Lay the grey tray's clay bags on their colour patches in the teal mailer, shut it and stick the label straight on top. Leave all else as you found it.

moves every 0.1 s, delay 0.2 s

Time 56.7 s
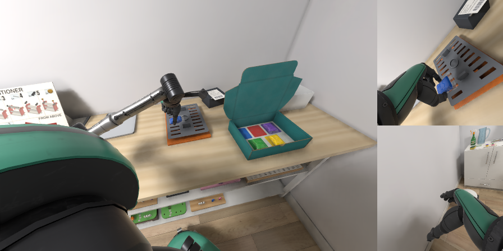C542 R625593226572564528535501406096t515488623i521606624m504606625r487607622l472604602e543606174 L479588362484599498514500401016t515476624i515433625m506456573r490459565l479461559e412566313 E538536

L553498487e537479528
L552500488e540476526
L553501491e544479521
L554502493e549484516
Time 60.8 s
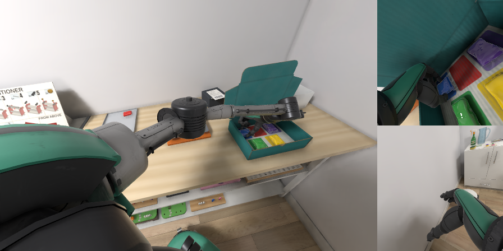C542 R625593226572564528535501406096t515488623i521606624m504606625r487607622l472604602e543606174 L559612360471596495520501402026t515481624i515426626m506456574r490460566l479461559e495554319 E538536

hold
L500497500
L500485500
L498471499e495485508
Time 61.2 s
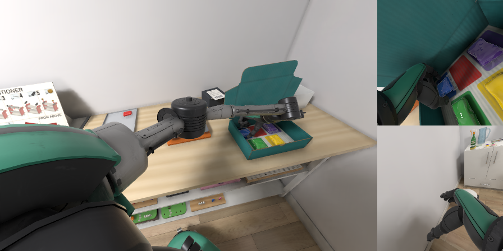C542 R625593226572564528535501406096t515488623i521606624m504606625r487607622l472604602e543606174 L559612360471596495520501402033t515486624i515420626m506456574r490460566l479461560e495554319 E538536

L489461495
L478458490501499501500
L466462487503499501500e466483521
L458469486503499502500e460474521
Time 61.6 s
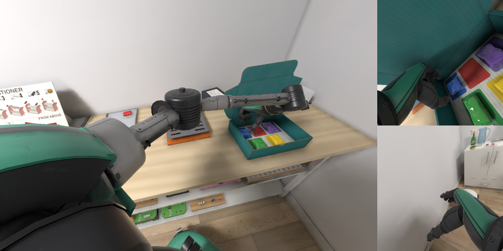C542 R625593226572564528535501406096t515488623i521606624m504606625r487607622l472604602e543606174 L556599358471596495520501402033t515486624i515420626m506456574r490460566l479461560e492549323 E538536

L451475488503499503500e456466519
L448479491502499503500e456463514
L446484496501499503500e452467510
L445487501e449478506
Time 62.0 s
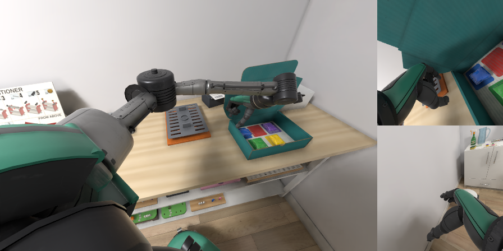C542 R625593226572564528535501406096t515488623i521606624m504606625r487607622l472604602e543606174 L538586353469595501521507402033t515486624i515420626m506456574r490460566l479461560e476538331 E538536

L444492506500499502500e448491503
L444493510e446496499
L445498512499500502500e446500495
L446499515e447500490
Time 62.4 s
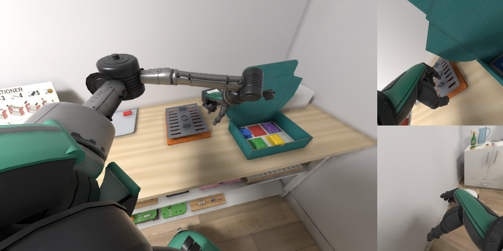C542 R625592226572564528535501406096t515488623i521606624m504606625r487607622l472604602e543606174 L512581355468595502521509403033t515486624i515420626m506456574r490460566l479461560e448528334 E538536

L447502518
L448504519
L449507521499500501500
L450506523
